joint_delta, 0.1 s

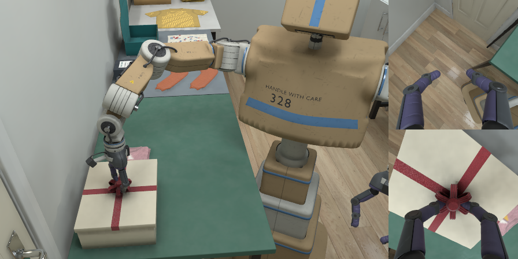R joints 111 36 -127 55 -74 25 -130, 497 -455 930, 6 -3 -100, -53 -85 -1, 29, tips 0 -24 145, 0 22 146. L joints 130 44 -120 125 -58 -5 -121, 445 239 1010, 48 -16 -86, -35 -94 -1, 52, tips 0 34 146, 0 -34 146. Torso joints 477. Base. Camera 1069 62 1694, -73 -33 -60, -40 91 -1

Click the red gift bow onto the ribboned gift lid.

R501503501503500498500485t500517494i500476491 L500500500500500500500501t500500500i500500500 B500500500
